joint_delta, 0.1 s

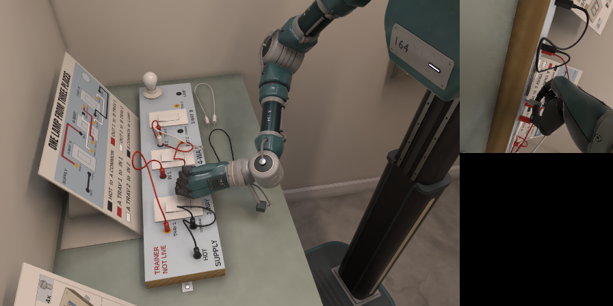R joints 16 33 -68 94 -47 -83 35, 474 -205 63, 36 -84 -40, 93 37 6, 0, tips 17 36 105, 19 55 107, 7 45 63, -10 43 56, -22 42 51. Torso joints 899. Base. Camera 609 394 787, -28 -63 -72, -92 39 1

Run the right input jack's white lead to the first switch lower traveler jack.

R497496497495496499504500t503519489i504483487m500500499r500500499l500500499
